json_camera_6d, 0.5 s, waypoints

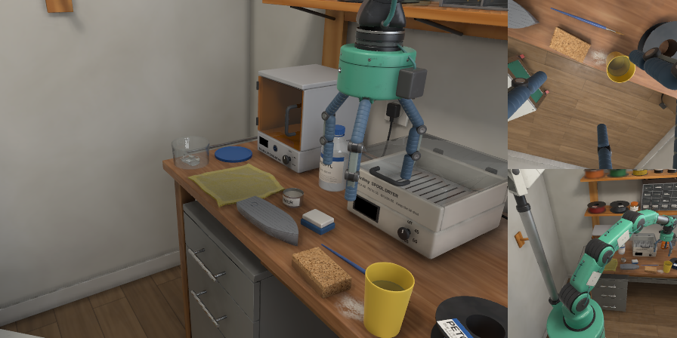R 165 16 668, -2 91 41, 99 -2 10, 128. Camera 526, 1 -91 -41
{"arm": {"position": [0.165, 0.016, 0.668], "rotation": [-0.101, -0.412, 0.906, 0.995, -0.025, 0.100], "gripper": 0.128}}

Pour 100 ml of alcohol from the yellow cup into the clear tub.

{"arm": {"position": [0.212, 0.116, 0.644], "rotation": [0.173, -0.399, 0.901, 0.985, 0.076, -0.155], "gripper": 0.128}}
